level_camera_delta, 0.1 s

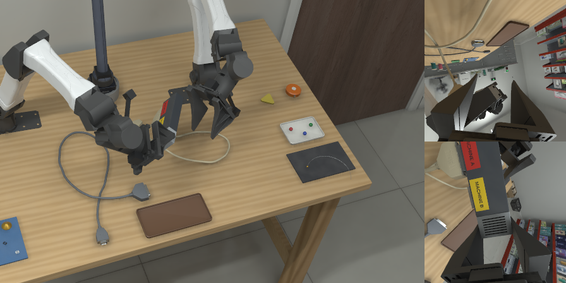R 52 1366 1160, 81 55 20, 57 -82 -2, 56. L 163 1438 1266, -50 42 -76, 68 -35 -64, 70. Camera 2391, 10 76 65, 99 -13 0

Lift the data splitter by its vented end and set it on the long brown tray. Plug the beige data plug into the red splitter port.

R503510488512513512490 L512497497506490502500
